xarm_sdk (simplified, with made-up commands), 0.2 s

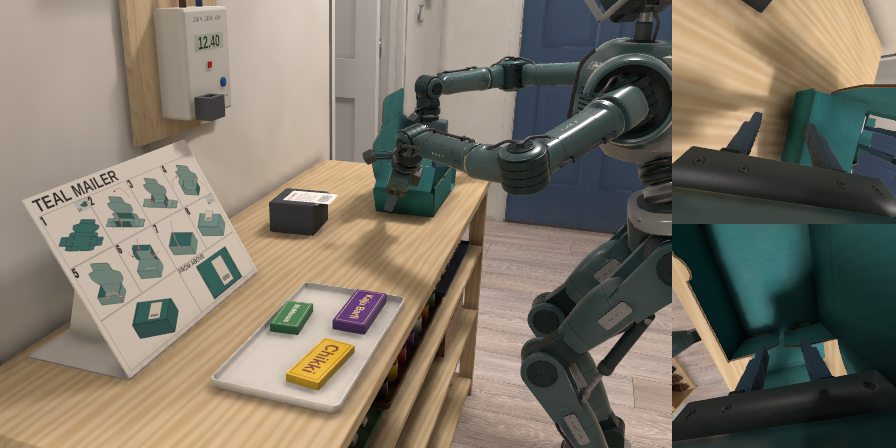R 531 -114 82, 1 1 -100, 100 -1 1, 45. L 541 185 71, 34 -52 -79, 0 -84 55, 60. Base. Camera 150 1694 556, 32 -89 -34, -94 -34 0
right.set_servo_cartesian([531.0, -114.2, 81.6, 179.1, -0.4, 89.6])
right.set_gripper_position(344)
left.set_servo_cartesian([541.5, 185.0, 70.9, 145.1, -16.5, 11.1])
left.set_gripper_position(464)
base.move(0.0, 0.0, 0.0)

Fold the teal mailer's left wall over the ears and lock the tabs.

right.set_servo_cartesian([528.6, -115.5, 62.5, 180.2, -0.1, 89.8])
right.set_gripper_position(370)
left.set_servo_cartesian([542.9, 144.8, 79.1, 137.6, -15.0, 12.9])
left.set_gripper_position(466)
